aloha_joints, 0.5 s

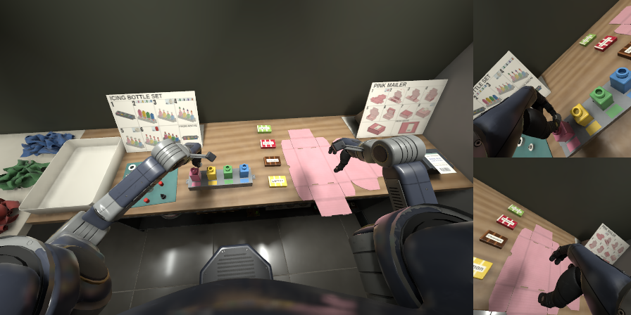R joints 97 49 -77 116 43 -81 19, 410 -401 217, 0 0 -100, 97 -26 0, 68, tips 15 5 125, 24 88 125, 6 89 125, -10 41 66, -21 39 60. L joints 50 45 -86 112 22 -81 44, 471 124 165, 0 0 -100, -99 12 0, 0, tips 15 -36 124, 16 -58 125, 6 -45 63, -10 -42 56, -22 -42 51. Torso joints 721. Base. Camera 105 -6 711, 57 -4 -82, -7 -100 0
[0.878, 0.792, -1.500, 1.947, 0.390, -1.416, 0.760, 0.00, 0.015, -0.036, 0.124, 0.016, -0.058, 0.125, 0.006, -0.045, 0.063, -0.010, -0.042, 0.056, -0.022, -0.042, 0.051, 1.694, 0.864, -1.348, 2.029, 0.746, -1.412, 0.335, 0.71, 0.015, 0.005, 0.125, 0.024, 0.088, 0.125, 0.006, 0.089, 0.125, -0.010, 0.041, 0.066, -0.021, 0.039, 0.060, 0.721, 0.000, 0.000, 0.000]

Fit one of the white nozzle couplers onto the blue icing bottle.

[0.417, 0.841, -1.390, 1.791, 0.331, -1.479, 0.946, 0.00, 0.016, -0.048, 0.121, 0.018, -0.047, 0.122, 0.006, -0.045, 0.063, -0.010, -0.043, 0.055, -0.021, -0.041, 0.052, 1.696, 0.863, -1.348, 2.029, 0.746, -1.411, 0.333, 0.71, 0.015, 0.006, 0.124, 0.024, 0.089, 0.125, 0.006, 0.089, 0.125, -0.010, 0.041, 0.066, -0.021, 0.039, 0.060, 0.721, 0.000, 0.000, 0.000]
